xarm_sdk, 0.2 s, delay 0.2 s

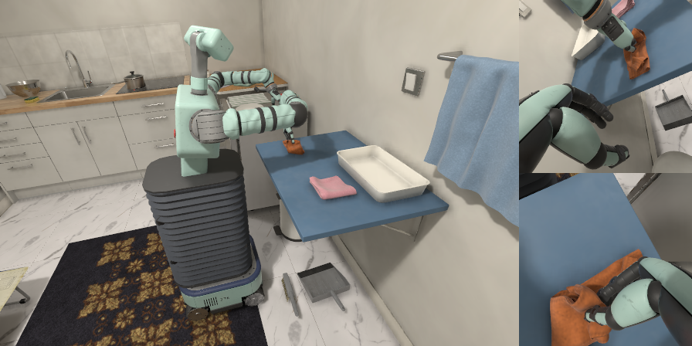R 463 33 889, 12 -65 -75, -13 74 -66, 3, tips 15 27 106, 18 42 105, 7 41 105. L 475 303 963, 2 -3 -100, -47 88 -3, 34, tips 13 -16 104, 18 -63 105, 3 -63 106. Base. Camera 69 -1074 1436, 17 84 -52, 97 -23 -7
right.set_servo_cartesian([463.3, 33.2, 889.1, -138.4, -0.1, -169.7])
right.set_gripper_position(27)
right.move_thumb(15.4, 26.6, 105.8)
right.move_index(17.8, 42.2, 105.4)
right.move_middle(6.8, 41.4, 105.0)
left.set_servo_cartesian([474.7, 302.6, 962.8, -178.2, 0.2, -151.9])
left.set_gripper_position(361)
left.move_thumb(13.0, -16.0, 104.2)
left.move_index(17.7, -62.7, 105.5)
left.move_middle(3.5, -62.9, 105.5)
base.move(0.0, 0.0, 0.0)

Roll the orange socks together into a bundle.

right.set_servo_cartesian([463.1, 34.3, 889.9, -138.4, -0.1, -169.7])
right.set_gripper_position(497)
right.move_thumb(12.8, 9.7, 104.5)
right.move_index(17.2, 68.7, 104.9)
right.move_middle(2.8, 68.7, 104.9)
left.set_servo_cartesian([474.6, 302.4, 963.0, -178.2, 0.2, -151.9])
left.move_thumb(13.0, -15.5, 104.5)
left.move_middle(3.5, -63.0, 104.9)
